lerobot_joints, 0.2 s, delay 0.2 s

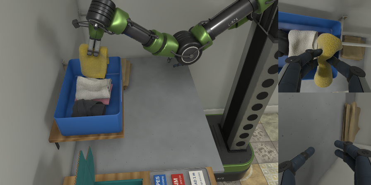R joints -8 -37 113 -1 -67 7, 337 -201 87, 76 1 -64, 64 1 76, 43, tips 0 -31 146, 12 30 147, -12 30 147. L joints 13 50 78 57 -109 102, 740 248 497, 31 -16 -94, 0 -99 17, 5, tips 0 10 142, 12 -12 145, -12 -12 145. Torso joints 722. Base. Camera 574 1041 1001, -1 -73 -68, -100 4 -3
{"right_j1.pos": -7.9, "right_j2.pos": -36.6, "right_j3.pos": 113.4, "right_j4.pos": -1.3, "right_j5.pos": -66.9, "right_j6.pos": 7.5, "right_grip.pos": 34, "right_thumb_x.pos": 0.0, "right_thumb_y.pos": -30.8, "right_thumb_z.pos": 145.6, "right_index_x.pos": 11.5, "right_index_y.pos": 29.7, "right_index_z.pos": 146.8, "right_middle_x.pos": -11.5, "right_middle_y.pos": 29.7, "right_middle_z.pos": 146.7, "left_j1.pos": 12.6, "left_j2.pos": 50.1, "left_j3.pos": 78.3, "left_j4.pos": 56.6, "left_j5.pos": -109.3, "left_j6.pos": 101.7, "left_grip.pos": 4, "left_thumb_x.pos": 0.0, "left_thumb_y.pos": 10.2, "left_thumb_z.pos": 142.5, "left_index_x.pos": 11.5, "left_index_y.pos": -11.8, "left_index_z.pos": 145.0, "left_middle_x.pos": -11.5, "left_middle_y.pos": -11.8, "left_middle_z.pos": 144.6, "t1.pos": 721.9, "forward.pos": 0.0, "left.pos": 0.0, "turn_left.pos": 0.0}

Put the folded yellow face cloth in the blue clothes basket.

{"right_j1.pos": -7.9, "right_j2.pos": -36.7, "right_j3.pos": 113.4, "right_j4.pos": -1.3, "right_j5.pos": -66.9, "right_j6.pos": 7.5, "right_grip.pos": 35, "right_thumb_x.pos": 0.0, "right_thumb_y.pos": -30.2, "right_thumb_z.pos": 145.6, "right_index_x.pos": 11.5, "right_index_y.pos": 30.0, "right_index_z.pos": 146.8, "right_middle_x.pos": -11.5, "right_middle_y.pos": 29.6, "right_middle_z.pos": 146.7, "left_j1.pos": 15.2, "left_j2.pos": 51.2, "left_j3.pos": 72.1, "left_j4.pos": 56.8, "left_j5.pos": -110.2, "left_j6.pos": 97.9, "left_grip.pos": 0, "left_thumb_x.pos": 0.0, "left_thumb_y.pos": -6.8, "left_thumb_z.pos": 134.1, "left_index_x.pos": 11.5, "left_index_y.pos": 2.0, "left_index_z.pos": 138.9, "left_middle_x.pos": -11.5, "left_middle_y.pos": 1.6, "left_middle_z.pos": 139.5, "t1.pos": 722.0, "forward.pos": 0.0, "left.pos": 0.0, "turn_left.pos": 0.0}
